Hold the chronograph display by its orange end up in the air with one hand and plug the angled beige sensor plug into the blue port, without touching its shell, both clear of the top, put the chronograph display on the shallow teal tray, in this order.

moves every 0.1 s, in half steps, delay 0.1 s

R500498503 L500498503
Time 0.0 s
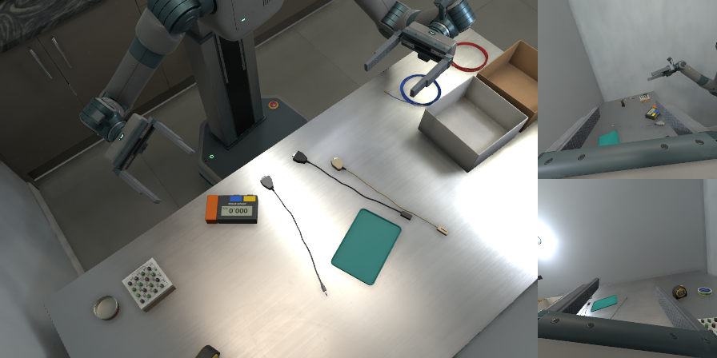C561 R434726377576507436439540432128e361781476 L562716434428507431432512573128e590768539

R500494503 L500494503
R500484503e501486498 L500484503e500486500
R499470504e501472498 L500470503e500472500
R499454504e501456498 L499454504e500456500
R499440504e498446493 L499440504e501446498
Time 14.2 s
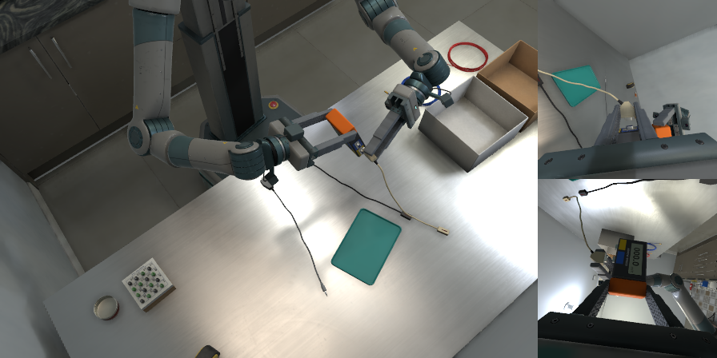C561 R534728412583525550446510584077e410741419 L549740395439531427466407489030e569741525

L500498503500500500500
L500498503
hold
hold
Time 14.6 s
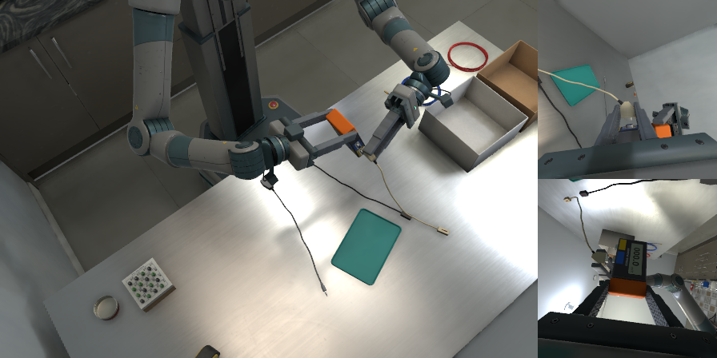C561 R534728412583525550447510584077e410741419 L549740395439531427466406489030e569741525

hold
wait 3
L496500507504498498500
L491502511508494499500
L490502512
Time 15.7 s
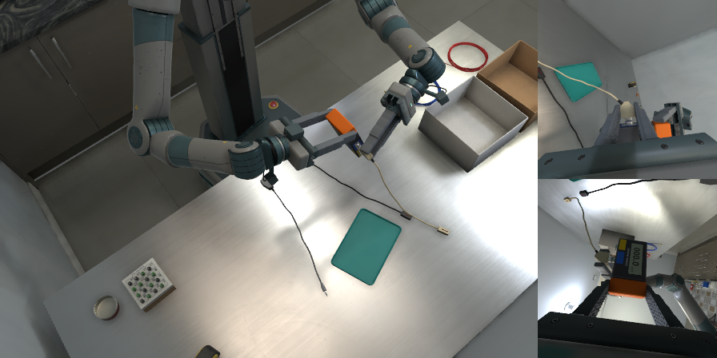C561 R534727412583525550447510584077e410741419 L548741397441534427466407484030e569742527

R502496501498502499500 L495500512500502500500
R504496498497504497500 L494498513
R504496495495506496500 L493498515503504500500
R505496491494506495500 L492500516
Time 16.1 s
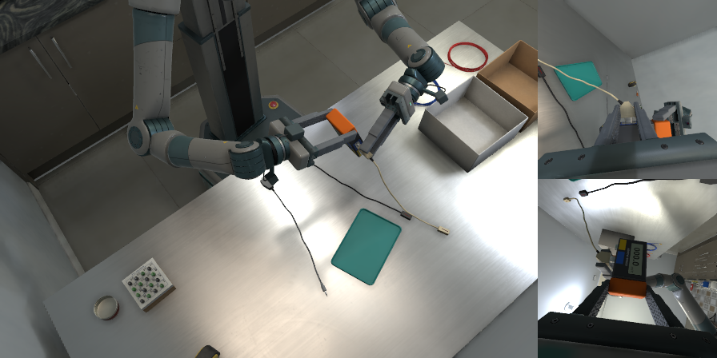C561 R534728412583525550447510584077e410741419 L547741398441534427466407485030e569742527

R506494489492508494500 L487500518502506501500
R509494486492510494500 L486500520502506501500
R510494485491512492500 L486500520
hold
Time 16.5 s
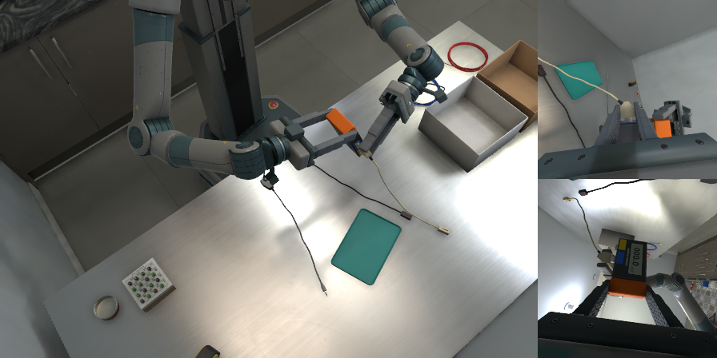C561 R534728412583524550447510584077e410741420 L547741399441534427466407484030e570742528

hold
R505494488493508496500 L490500512
R504494493494504498500 L492498509502504501500
R500496497497502500500 L496498505500502500500
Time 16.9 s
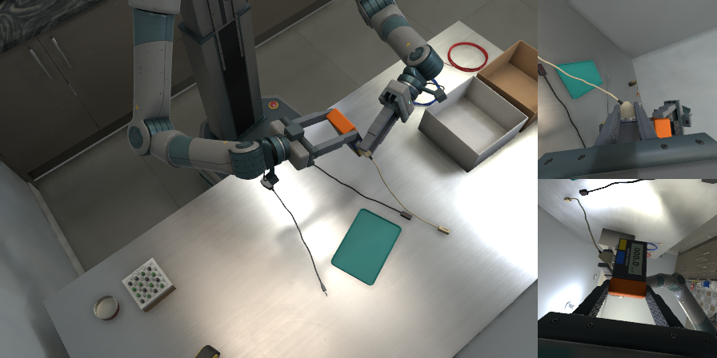C561 R534728412583524550447511584077e410741420 L547741399441534427466407484030e570742528

R499496502500500500500 L499498502500500500500
R496498505500500500500 L500498500
R496498507502498501500
L503496500
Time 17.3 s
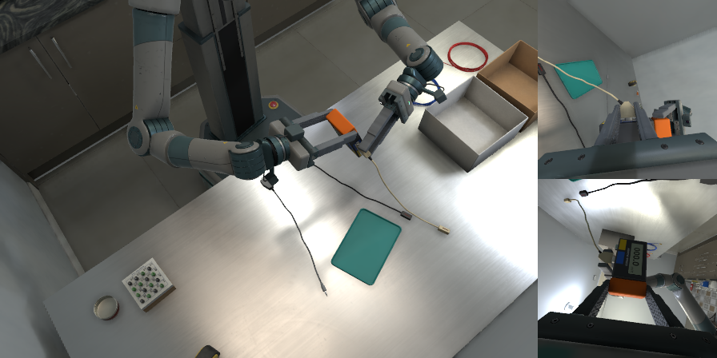C561 R534728412583525550447510584077e410741419 L547741399441534427466407484030e570742528

L503496500498498499500
hold
hold
hold
R498496506 L503496503e494502495
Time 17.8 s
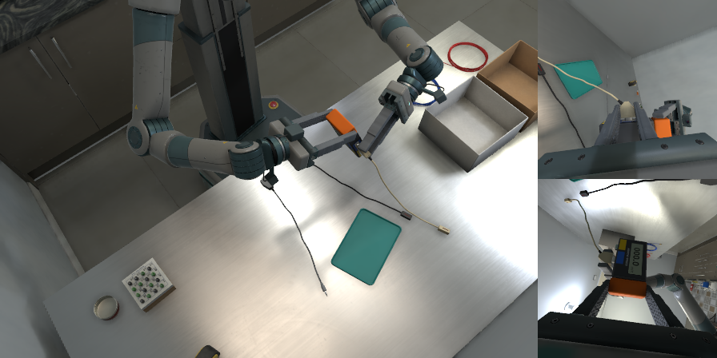C561 R534728412583525550447511584077e410741419 L547741399441534427466407484030e570742528

R499496504500500500500 L502498504500500500518
hold
hold
hold
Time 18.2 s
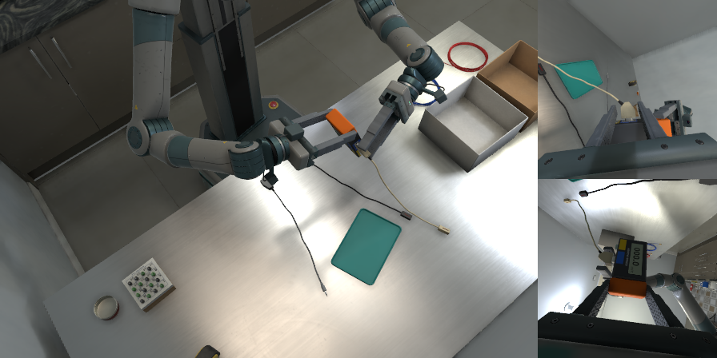C561 R534727412583525550447510584077e410741419 L547742399441534427466407484048e569743528

L501496506
L512490520
L525482539
L542476566
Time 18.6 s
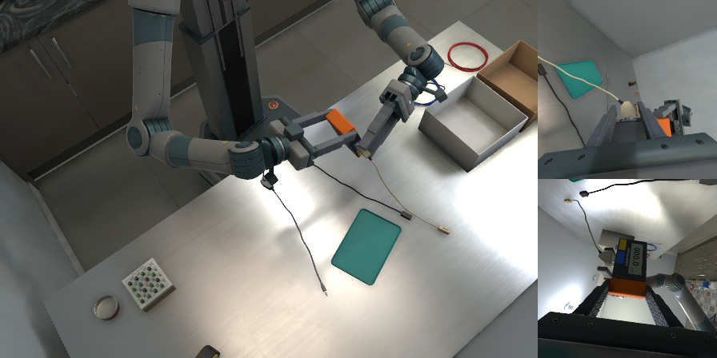C561 R534727412583525550447510584077e410741419 L547741399441534427466407484048e569743528

R502498501 L550474586
R507502488495498503500 L555476603
R513506472490498509500 L556478611
R521510463480496517500 L552484616e530510592
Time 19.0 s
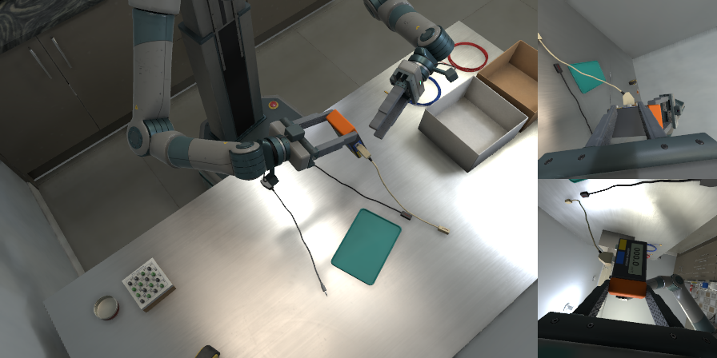C561 R535728411583526550446511583077e410741419 L556737413441534427466407484048e575744538

R524510462474496525500 L549488619
R524510468467494530500 L541494617
R523508472465494533500 L536496613
R522510477465494533500 L528498601
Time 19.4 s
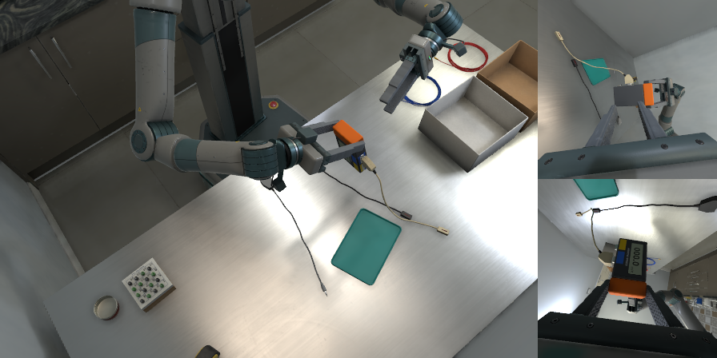C561 R538730404576545547442515580077e416733410 L564736431441535427466407484048e580745554

R522512477465494533500e564446454 L522500589
R522514477463494532500 L516502571
R523516475463494532500 L512502554
R522518474463494532500 L507502535
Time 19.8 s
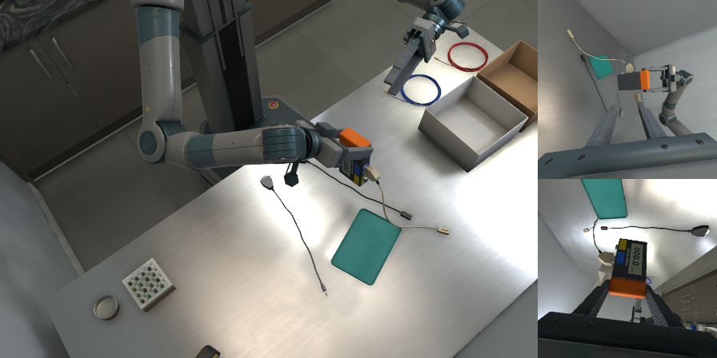C561 R542733401564567539436518574077e425724402 L568736445441534427466407484048e582746568

R520520475465494533500
R520522475465494533500
R520524475465494533500
R519526474463494532500
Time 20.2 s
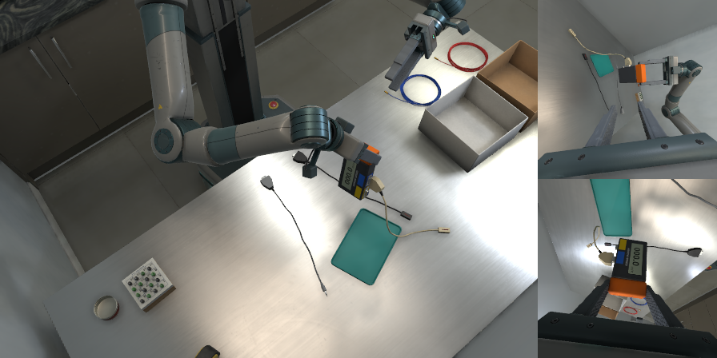C561 R546737396548584526429519568077e436716397 L569736448441534427466407484048e582745572

R519526474462494533500
R516528474462494533500
R516530474463494535500
R515534473465494533500
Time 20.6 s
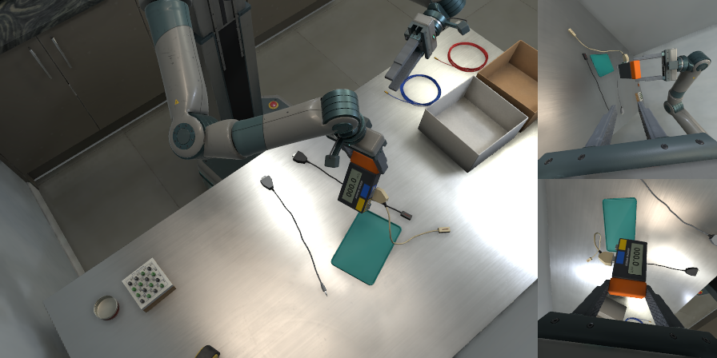C561 R549742392530595509423519562077e448709395 L569736448441534427466407484048e582745572

R513536472465494533500
R513538472463494532500
R512540473462492533500
R512542473462492533500e578474518
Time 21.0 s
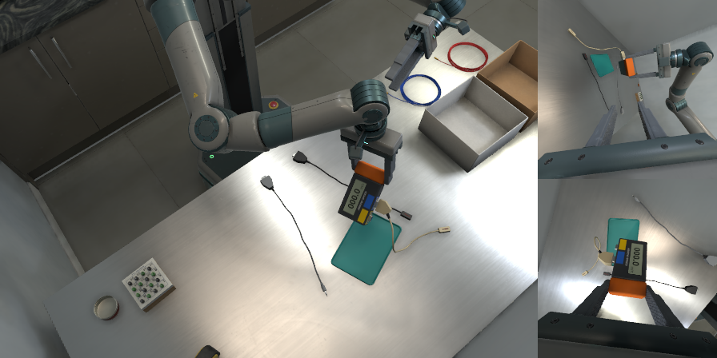C561 R552749387512599491418515556077e460705396 L569736448441534427466407484048e582745572

R510542472463494535500e578466518
R509544474465494533500e576470521
R507546472463494532500e578472526
R506550471463492532500e578474531
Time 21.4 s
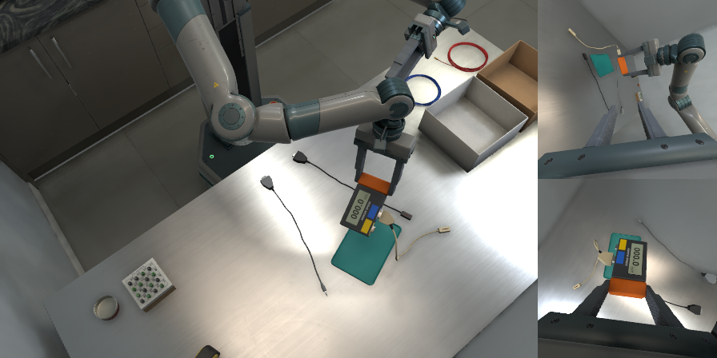C561 R554757382493596472414509550077e472700399 L569736448441534427466407484048e582746572

R505556465463492532500e583478538
R506568458467494530500e581488547
R507584451471494525500e580510557
R507592451479496516500
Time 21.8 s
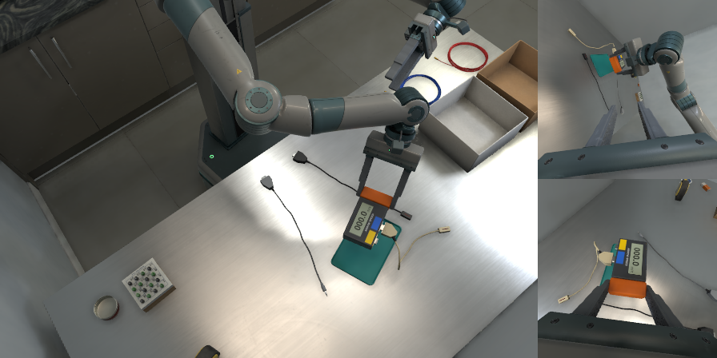C561 R555767376478586454411502546077e484697404 L569736448441534427466407484048e582746572

R506596458
R503588471
R500576482
R498560493
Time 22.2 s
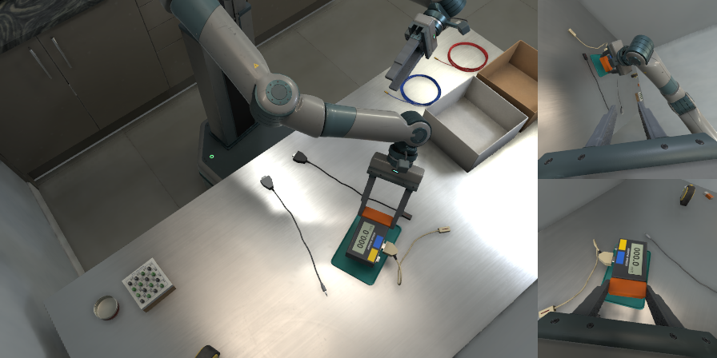C561 R557781370474581448410500545077e492701412 L569736448441534427466407484048e582746572

R497544497
R496526502500500500500
hold
hold
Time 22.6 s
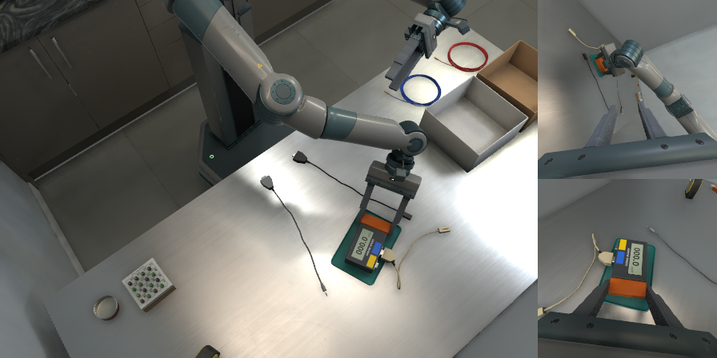C561 R557789369474581447410500544077e494706416 L569736448441534427466407484048e582746572

L497498500
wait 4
L496498499
hold
hold
R497496500500500500500
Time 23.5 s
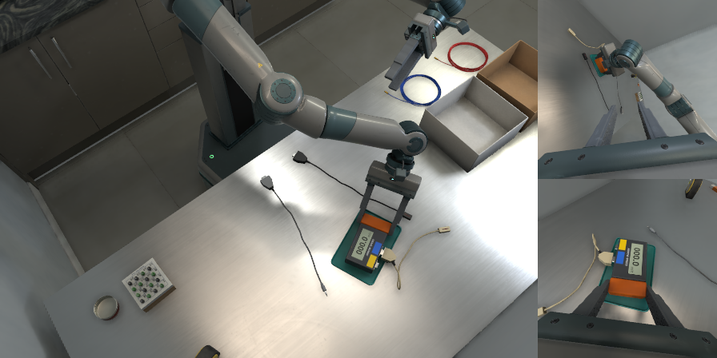C561 R557789369474581448410500544077e494706416 L568736448441534427466407484048e582746572

hold
hold
hold
hold
R496498502500500500519 L497498500
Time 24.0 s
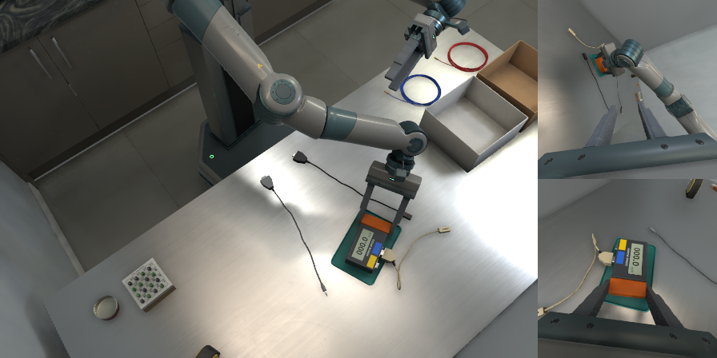C561 R557789368475581448410500544077e494705416 L568736448441534427466407484048e582746572

hold
hold
hold
R497494503
R499480510499500502500
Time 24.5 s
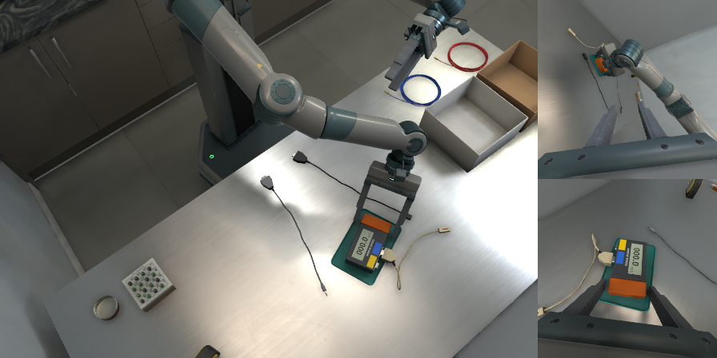C561 R557789369474581448410500544096e494705416 L568736448441534427466407484048e582746571

R504460517
R509438526
R512422533
R513416537
